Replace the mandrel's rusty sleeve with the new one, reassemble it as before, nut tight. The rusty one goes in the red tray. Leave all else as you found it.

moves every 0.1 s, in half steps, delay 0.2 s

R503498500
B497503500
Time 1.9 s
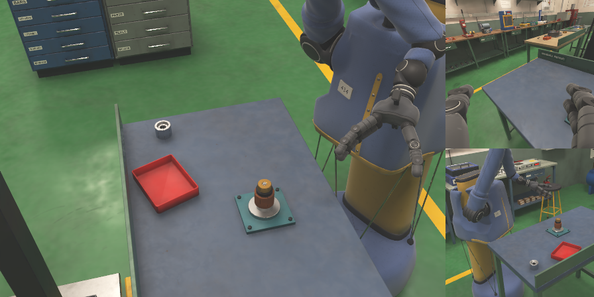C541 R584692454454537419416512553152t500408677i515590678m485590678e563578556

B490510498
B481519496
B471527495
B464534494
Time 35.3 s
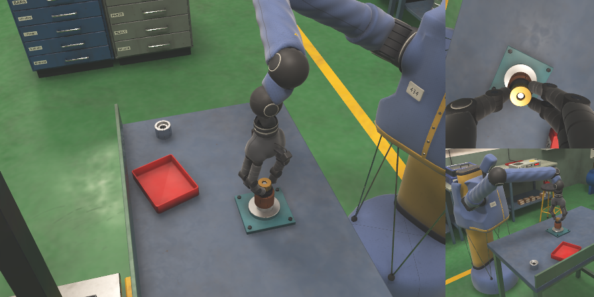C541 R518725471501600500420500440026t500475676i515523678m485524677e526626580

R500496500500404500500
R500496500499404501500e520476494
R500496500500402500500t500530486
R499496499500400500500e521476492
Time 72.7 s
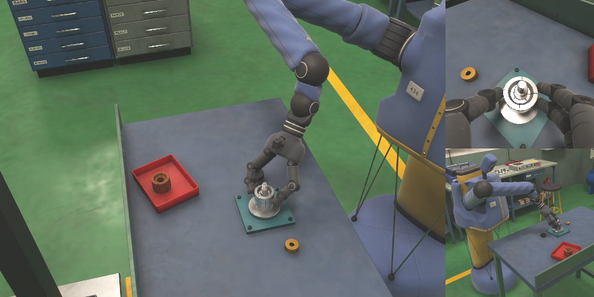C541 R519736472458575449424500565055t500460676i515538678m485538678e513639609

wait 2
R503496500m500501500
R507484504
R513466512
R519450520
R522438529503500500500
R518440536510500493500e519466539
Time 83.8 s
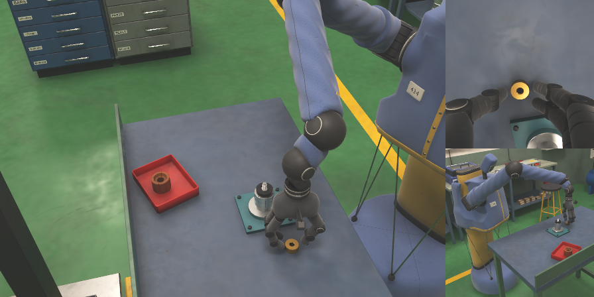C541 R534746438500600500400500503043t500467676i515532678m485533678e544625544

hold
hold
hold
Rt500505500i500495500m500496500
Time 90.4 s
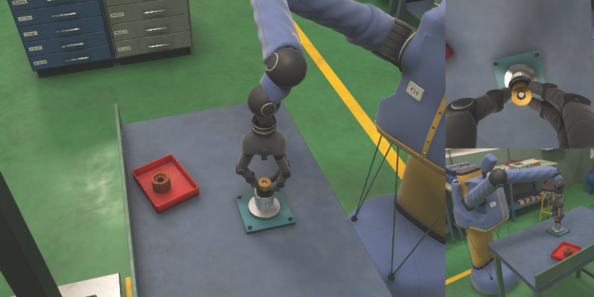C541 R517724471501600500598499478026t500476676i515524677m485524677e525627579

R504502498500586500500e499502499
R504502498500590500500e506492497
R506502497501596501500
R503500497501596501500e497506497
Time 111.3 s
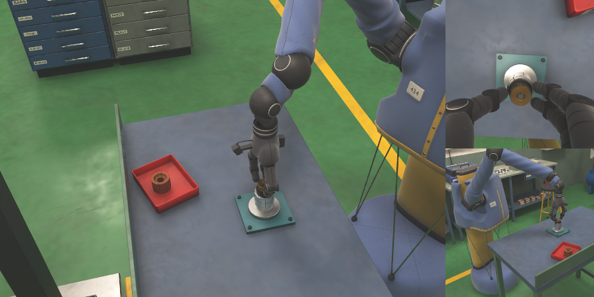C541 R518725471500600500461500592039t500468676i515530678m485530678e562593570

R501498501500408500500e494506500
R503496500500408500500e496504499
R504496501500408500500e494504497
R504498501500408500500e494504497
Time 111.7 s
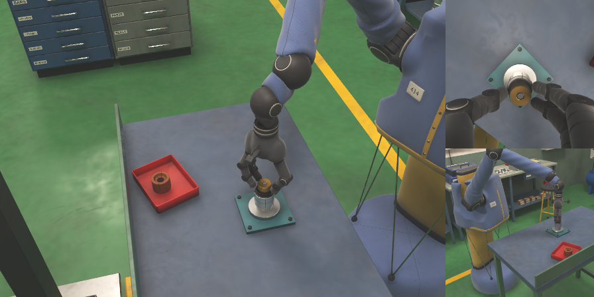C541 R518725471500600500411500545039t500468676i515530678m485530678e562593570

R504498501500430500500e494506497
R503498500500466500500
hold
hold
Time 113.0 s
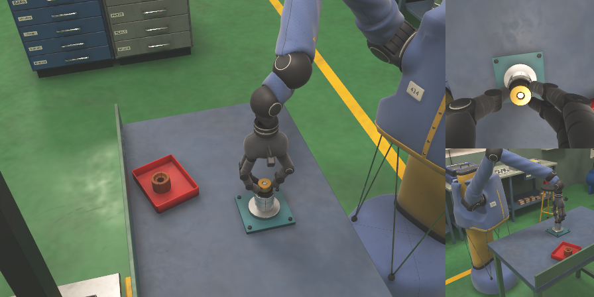C541 R518725471500600500400500498030t500472677i515525678m485525679e558595573

R503498497500552500500t500526489i500479492m500479492
R503496497501586501500t500528487i500478491m500478491
R503496497501602501500
R503496497500604500500
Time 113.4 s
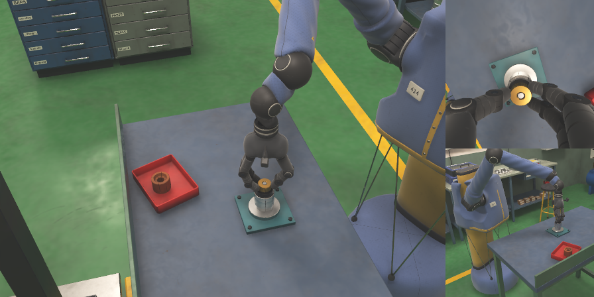C541 R518725471500600500406500535026t500474676i515524678m485523678e552599574

R501496499499604501500t500527488
R500496497500604500500
R500496497500604500500e467534500
R501496499500602500500
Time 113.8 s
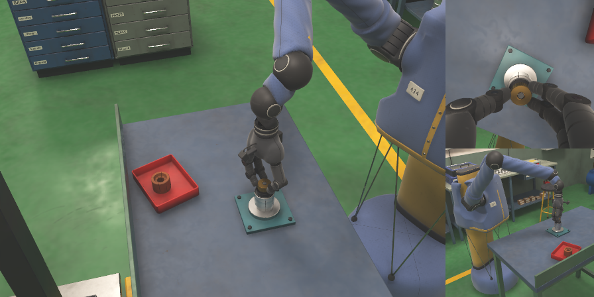C541 R518725471500600500459500591026t500475675i515524677m485523678e543606577

R501496499501600501500
R501496499501600501500
R501496499500600500500e470532500
R501496499500598500500
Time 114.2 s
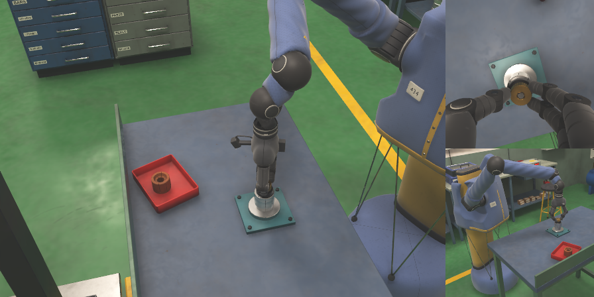C541 R517725471500600500535500594026t500475675i515524677m485524678e537613578

R501496499501598501500
R501496501501600501500
R503496500499600501500e476530502
R503496500499598501500
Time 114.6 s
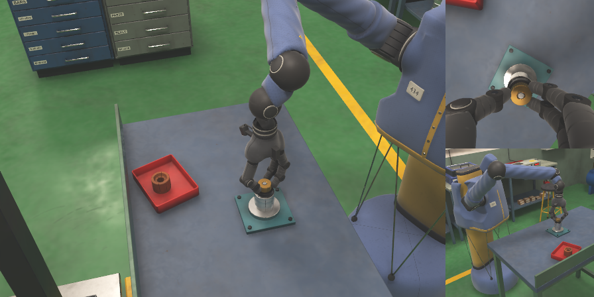C541 R517725471500600500590500544026t500475675i515524677m485523678e531620579

R503496500500596500500
R503496500500596500500e483526495
R503496500501596501500
R504496501501596501500
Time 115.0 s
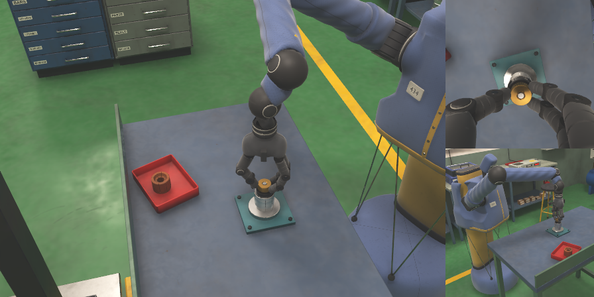C541 R517725471500600500596500471026t500475675i515524677m485523678e526625580

R504496501500594500500e486524498
R506496500500588500500e497506497
R506496500500586500500e506494497
R506496500501584501500
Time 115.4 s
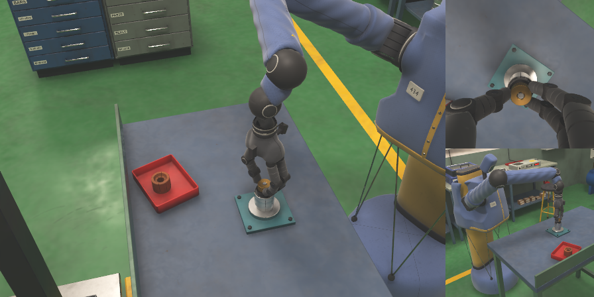C541 R517725472500600500554500416026t500475675i515524677m485523678e524629580

R506496500501584501500e491516495
R504496498500586500500e494508497
R504496498500584500500
R504496498500584500500e504496496
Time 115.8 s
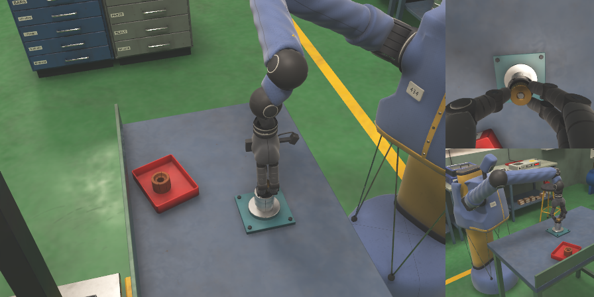C541 R517726472500600500492500400026t500475675i515524677m485523677e524629580

R504496498500586500500e508488497
R506496497501590501500
R506496497500590500500e488520495
R506496497500560500500
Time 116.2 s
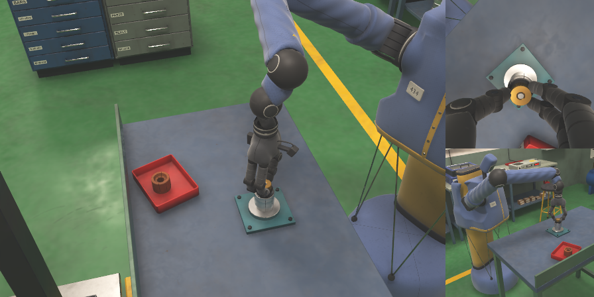C541 R518726472500600500432500426026t500475675i515524677m485523677e524629580

hold
hold
R504496498500500500500
hold
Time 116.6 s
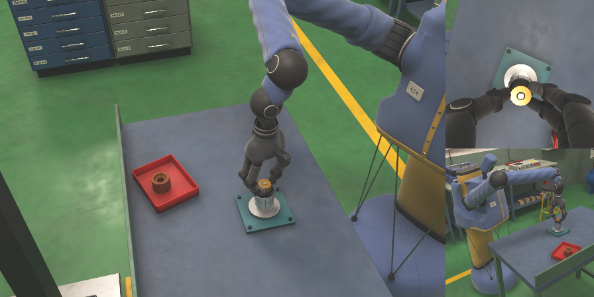C541 R518726472500600500415500447026t500475675i515524677m485523677e523630580

hold
R504496498500498500500t500522491i500482494m500482494e504496498
R504496498500496500500t500509497i500493498m500493498e510486498
Rt500499500i500501500m500501500e511484497
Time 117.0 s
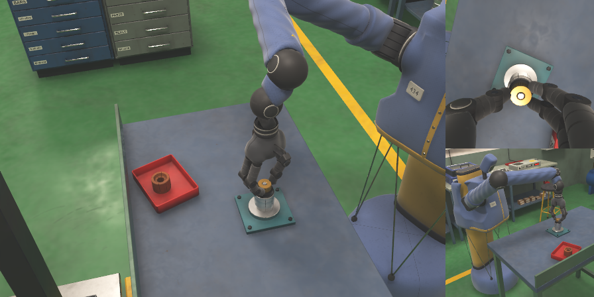C541 R518726472500600500415500447026t500475675i515524677m485523677e523630580

R504496498500490500500t500498500i500502500m500502500
R504496498500456500500t500497500i500503500m500503500e511484497
R503496500500422500500t500497500
R501496501500406500500i500502500m500502500e515478498
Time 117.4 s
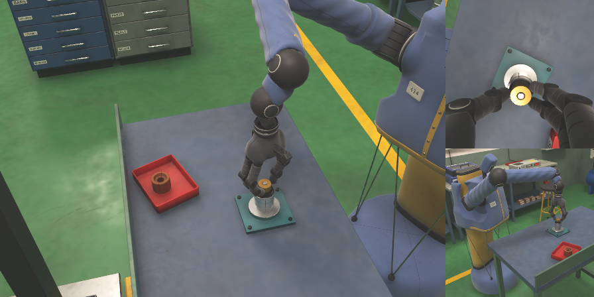C541 R518725471500600500424500435032t500472676i515526678m485526678e526626580

R501498501500404500500
R500498500500404500500i500502500m500502500e520476496
R500498500500404500500i500502500m500502500
R500496500500406500500t500499500m500502500
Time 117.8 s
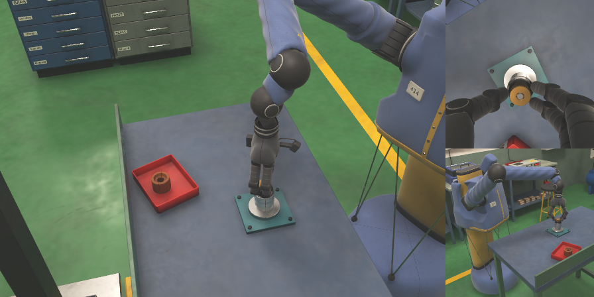C541 R518725471500600500486500401036t500470676i515528678m485528678e530620579

R500496500500412500500
R500498500500416500500t500499501i500501500
R501498499500414500500
R501498499500408500500
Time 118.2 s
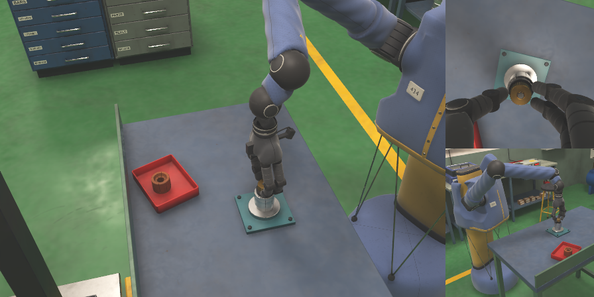C541 R517725471500600500552500415039t500469676i515530678m485530678e534616579

R503496497500404500500e524476489
R503496497500402500500
R504496498500400500500e529474489
R503498500500398500500
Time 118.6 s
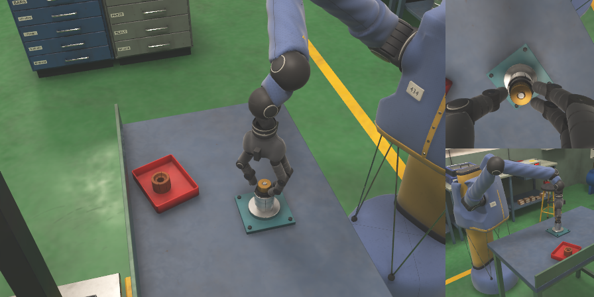C541 R517725471500600500596500471039t500468677i515530678m485530678e539610577

R501496499500396500500e533472487
R503496497500396500500
R504496498499396499500e535474486
R504498498499396499500
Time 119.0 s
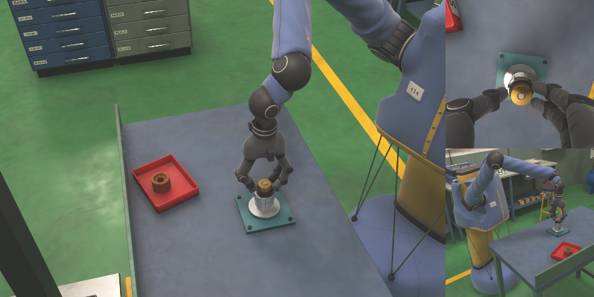C541 R517725471500600501588500547039t500468677i515530678m485530678e547603575

R504498498499396501500
R504496498499396501500
R506496500500396500500e540476480
R506496500500422500500
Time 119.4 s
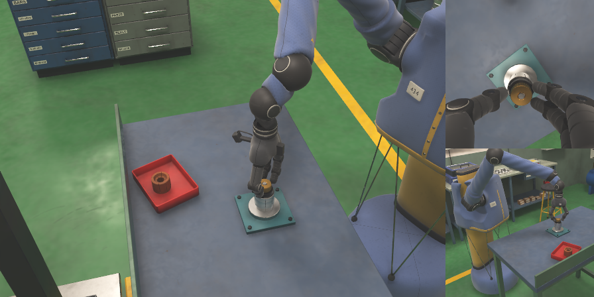C541 R517725471500600500528500596039t500468677i515530678m485530678e556597572

R504498498500466500500
hold
hold
R503496500t500501500m500499500
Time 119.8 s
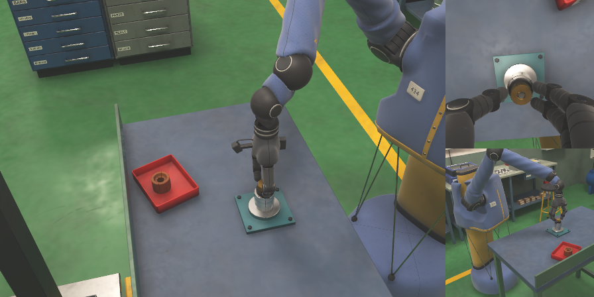C541 R518725470500600500492500600039t500468677i515530678m485530678e561594570

Rt500506500i500496500m500495500
Re483512504
R503498500500502500500t500506500i500496500m500495500
Rt500506500i500496500m500495500e478514504
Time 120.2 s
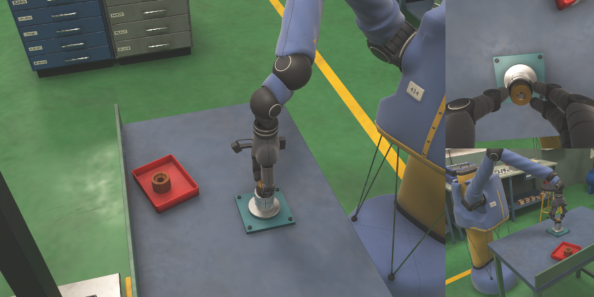C541 R518725470500600500493500600032t500473677i515528678m485527678e559595571

R503498500500502500500t500501499i500496500m500501500e476516505
R503498500500502500500t500506498i500497499m500496499e478516504
R503498500500506500500t500518493i500488496m500486495e479516502
R501498499500518500500t500528488i500481493m500479492e469524504
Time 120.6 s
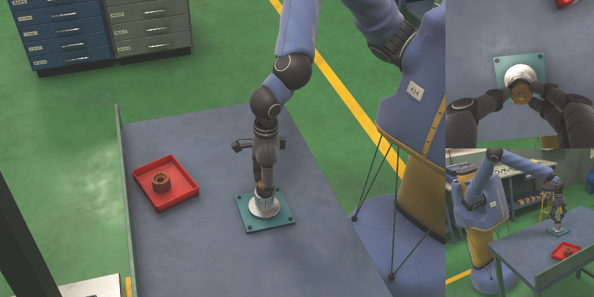C541 R518725471500600500494500600030t500473677i515526678m485526678e556597573

R501498499500552500500t500523491i500485495m500483494e437550515
R501496501501584501500i500485495e427558517
R501496501501598501500t500523490i500483494m500482494
R501496501501602501500t500528488i500480493m500479493
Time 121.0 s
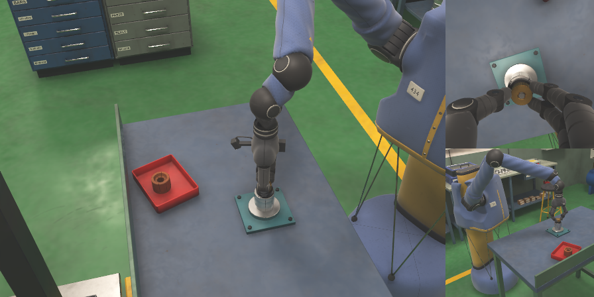C541 R517725470500600500531500595027t500475676i515525677m485525678e545605576

R501496501500602500500t500530486i500478492m500476491e466536504
R503496503500602500500
R503496503500602500500
R504496501501602501500e473532500
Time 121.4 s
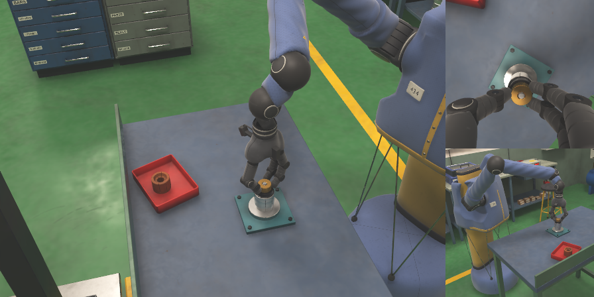C541 R517725471500600500589500546026t500475676i515524677m485524678e537613578

R504496501501600501500
R504496501500598500500e476530500
R504496501500596500500
R506496500501596501500
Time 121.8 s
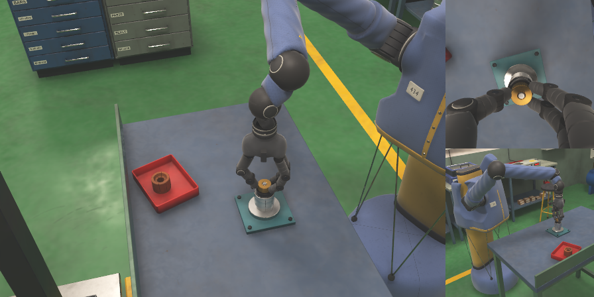C541 R517726471500600500596500471026t500476676i515525677m485524678e531619580

R506496500501594501500e489516498
R506496500500586500500e515480495
R506496500500578500500e521474495
R506496500500570500500
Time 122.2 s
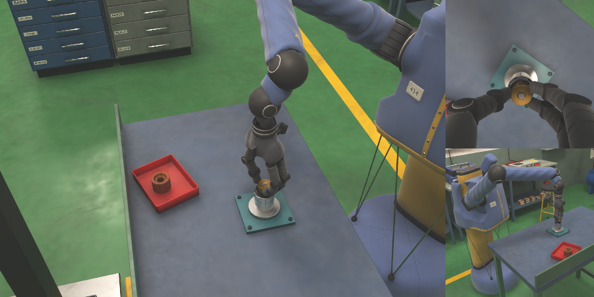C541 R517726472500600500555500416026t500475676i515524677m485524677e530620580

R503496497500556500500
R500496497500532500500
hold
hold
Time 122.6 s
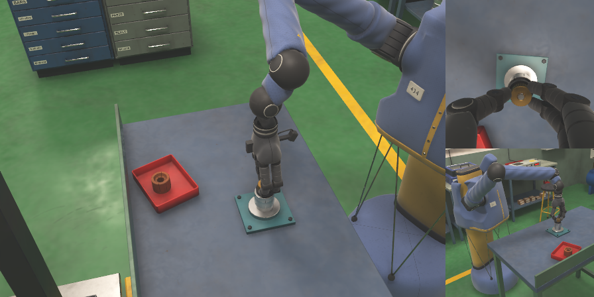C541 R518725472501600500519500402025t500476676i515522677m485525678e530621580

Rt500528488i500484494m500477492
Rt500513496i500492498m500489497e507494495
Rt500499500i500501500m500500501
Rt500498500i500502500m500502500e508492494
Rt500497500i500503500m500503500
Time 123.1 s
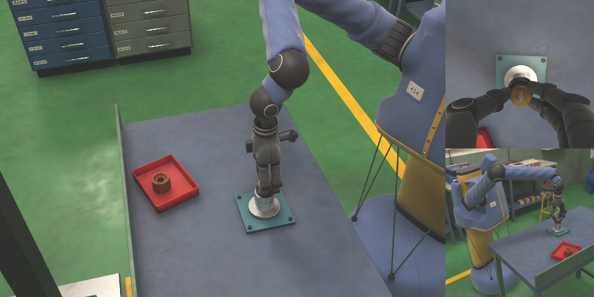C541 R518725472501600500519500402026t500475677i515523678m485526678e531619580

Rt500497499i500503499m500504499
Rt500491500i500509500m500509500
Rt500483500i500520500m500516500
Rt500484500i500519501m500515500
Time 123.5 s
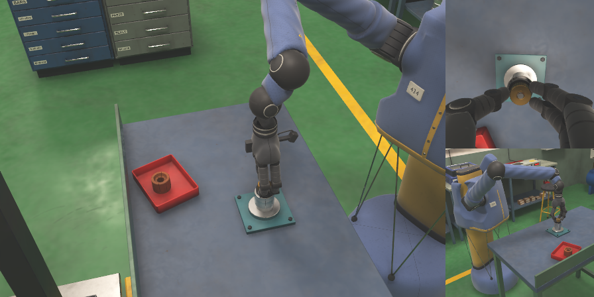C541 R517725472501600500518500402035t500471676i515527677m485529678e532618580

Ri500512500
Ri500504500
hold
hold
